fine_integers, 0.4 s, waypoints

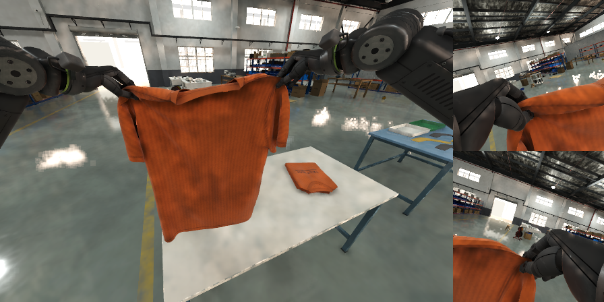R 578 -192 1588, 43 50 -75, 87 0 50, 0, tips 13 37 105, 19 46 107, 4 44 106, -10 38 102, -23 40 92. L 579 194 1557, 44 -50 -75, -86 0 -50, 0, tips 11 -42 101, 18 -48 105, 2 -49 106, -10 -41 103, -23 -43 92. Base. Head -5 30. Camera 144 -9 1635, 86 -7 -50, -9 -100 0
57836,-19208,158778,19244,22191,11138,0,1300,3708,10481,1936,4621,10664,388,4440,10597,-1028,3792,10248,-2319,4000,9190,57934,19354,155718,-19168,22213,-11098,0,1113,-4222,10062,1767,-4778,10528,189,-4905,10579,-1021,-4149,10263,-2317,-4301,9194,0,0,0,-862,5240

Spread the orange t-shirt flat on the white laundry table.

57884,-19175,158790,19165,22188,11251,3,1823,7547,7907,1491,2113,9367,420,3121,9841,-1026,3861,10242,-2336,4024,9188,57980,19427,155710,-19070,22294,-11147,0,1782,-6693,8377,1651,-2703,9503,403,-3683,9978,-1018,-4212,10252,-2310,-4297,9194,-3221,12049,-991,-859,5239
